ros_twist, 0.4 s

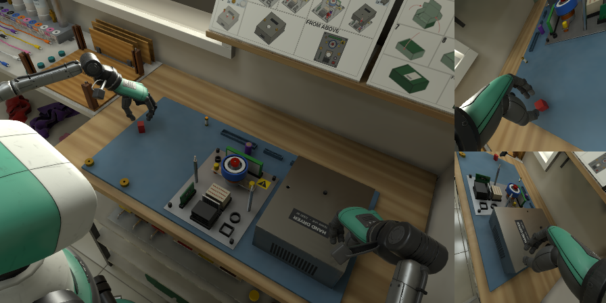R 577 -271 169, 0 0 -100, 49 87 0, 11, tips 15 34 125, 24 60 126, 6 60 125, -10 40 66, -21 39 59. L 485 425 68, 0 0 -100, -89 46 0, 33, tips 15 -23 124, 23 -71 125, 6 -71 125, -10 -40 66, -21 -39 59. Base. Camera 174 -356 811, 44 50 -75, 78 -63 4

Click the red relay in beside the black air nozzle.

right_twist: {linear: {x: 0.000, y: 0.000, z: 0.000}, angular: {x: 0.00, y: 0.00, z: 0.00}}
right_gripper: {position: 0.011}
right_thumb: {thumb_x: 0.000, thumb_y: 0.000, thumb_z: 0.000}
right_index: {index_x: 0.000, index_y: 0.000, index_z: 0.000}
right_middle: {middle_x: 0.000, middle_y: 0.000, middle_z: 0.000}
right_ring: {ring_x: 0.000, ring_y: 0.000, ring_z: 0.000}
right_little: {little_x: 0.000, little_y: 0.000, little_z: 0.000}
left_twist: {linear: {x: -0.012, y: -0.005, z: -0.043}, angular: {x: -0.01, y: 0.00, z: -0.02}}
left_gripper: {position: 0.033}
left_thumb: {thumb_x: 0.000, thumb_y: 0.000, thumb_z: 0.000}
left_index: {index_x: 0.000, index_y: 0.000, index_z: 0.000}
left_middle: {middle_x: 0.000, middle_y: 0.000, middle_z: 0.000}
left_ring: {ring_x: 0.000, ring_y: 0.000, ring_z: 0.000}
left_little: {little_x: 0.000, little_y: 0.000, little_z: 0.000}
cmd_vel: {linear: {x: 0.000, y: 0.000}, angular: {z: 0.000}}
